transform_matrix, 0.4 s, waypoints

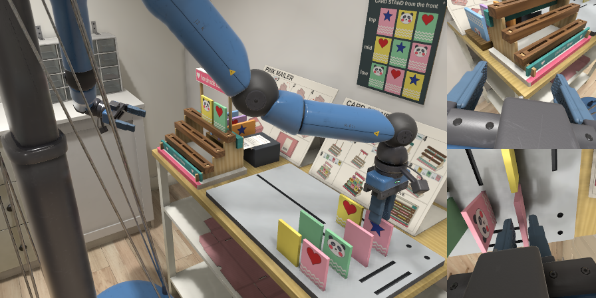R 495 -542 115, 0 0 -100, 99 -10 0, 22. L 304 376 119, 65 -71 -25, -76 -62 -19, 94. Base. Camera -253 -914 666, 54 72 -44, 80 -61 -1
right matrix: 0.103 0.995 -0.001 0.495 0.995 -0.103 0.001 -0.542 0.001 -0.001 -1.000 0.115; gripper: 0.022
left matrix: 0.023 -0.758 0.651 0.304 -0.316 -0.624 -0.715 0.376 0.948 -0.189 -0.254 0.119; gripper: 0.094
base: 0.000 0.000 0.000

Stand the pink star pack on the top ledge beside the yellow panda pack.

right matrix: 0.103 0.995 0.001 0.495 0.995 -0.103 0.000 -0.542 0.000 0.000 -1.000 0.112; gripper: 0.007
